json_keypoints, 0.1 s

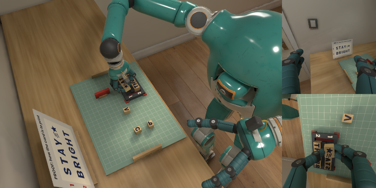R 379 -349 78, -17 1 -99, 97 -15 -17, 21, tips 0 -18 145, 12 20 146, -12 20 146. L 519 135 382, 77 -54 -35, -58 -82 0, 126, tips 0 75 145, 12 -74 147, -12 -74 147. Base. Camera 759 251 904, -38 -49 -78, -75 66 -5
{"right": {"points": [399.4, -350.0, 195.9, 359.1, -346.2, 81.1, 398.9, -352.4, 74.2], "thumb": [0.0, -18.1, 144.6], "index": [11.5, 19.9, 145.9], "middle": [-11.5, 19.7, 146.0]}, "left": {"points": [427.1, 200.2, 423.8, 477.0, 75.6, 382.3, 561.2, 195.0, 382.3], "thumb": [0.0, 75.1, 145.4], "index": [11.5, -74.1, 146.5], "middle": [-11.5, -74.1, 146.5]}, "base": [0.0, 0.0, 0.000]}

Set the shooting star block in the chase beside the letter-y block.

{"right": {"points": [394.8, -350.7, 185.7, 361.1, -346.0, 69.9, 385.8, -352.6, 65.4], "thumb": [0.0, -4.4, 139.1], "index": [11.5, 8.9, 142.4], "middle": [-11.5, 8.6, 142.4]}, "left": {"points": [427.2, 200.2, 423.8, 477.1, 75.7, 382.3, 561.3, 195.1, 382.3]}}
